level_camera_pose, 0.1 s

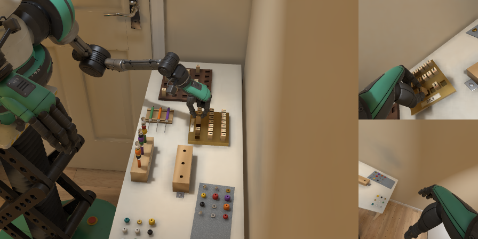R -255 557 591, -1 100 0, 95 1 -31, 96, tips 15 -12 123, 21 106 124, 4 106 125, -13 107 122, -28 104 102. L 65 969 1116, 0 100 0, -100 0 9, 4, tips 15 -32 124, 16 -58 126, 7 -45 63, -10 -43 56, -22 -42 51. Base. Camera 1036, 0 66 75, 100 0 0
R436639398499600500595501469096t500500500i500500500m500500500r500500500l500500500 L516742529500600500400500509004t500500500i500500500m500500500r500500500l500500500 B500500500

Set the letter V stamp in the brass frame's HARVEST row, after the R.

L516745529500600500400500509000t501487495i502514495l501500500
